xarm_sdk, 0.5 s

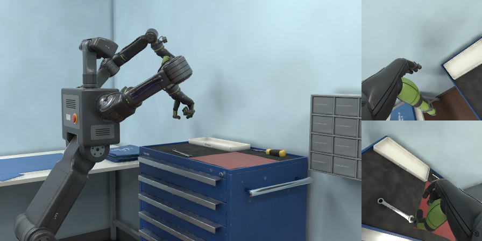R 395 -191 161, -1 0 -100, 100 -9 -1, 18, tips 17 24 107, 17 70 107, 6 43 74, -10 40 66, -22 39 60. L 525 126 378, 0 0 -100, -100 0 0, 96, tips 15 12 123, 21 -106 124, 4 -106 125, -13 -107 122, -28 -104 102. Base. Camera -670 -1723 343, 56 82 -10, 82 -57 0
right.set_servo_cartesian([395.4, -191.1, 161.4, -179.4, 0.2, 85.1])
right.set_gripper_position(158)
right.move_thumb(17.0, 23.7, 106.6)
right.move_index(17.0, 69.7, 107.2)
right.move_middle(6.2, 43.4, 74.3)
right.move_ring(-9.8, 40.2, 66.2)
right.move_little(-21.6, 39.2, 59.7)
left.set_servo_cartesian([524.7, 125.6, 377.8, 179.8, 0.0, -89.9])
left.set_gripper_position(850)
left.move_thumb(15.1, 12.0, 123.1)
left.move_index(21.1, -105.6, 124.2)
left.move_middle(4.0, -106.2, 125.3)
left.move_ring(-12.5, -106.9, 121.5)
left.move_little(-28.1, -104.4, 102.2)
base.move(0.0, 0.0, 0.0)

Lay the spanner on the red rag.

right.set_servo_cartesian([387.7, -176.3, 57.3, -179.3, 0.2, 84.2])
right.set_gripper_position(159)
right.move_thumb(16.3, 22.9, 106.4)
right.move_index(16.8, 69.8, 107.3)
right.move_middle(5.9, 43.5, 74.8)
right.move_ring(-9.8, 39.8, 65.6)
right.move_little(-21.3, 39.2, 60.4)
left.set_servo_cartesian([524.9, 125.8, 377.8, 179.8, 0.0, -89.9])
base.move(-0.1, 0.0, 0.0)
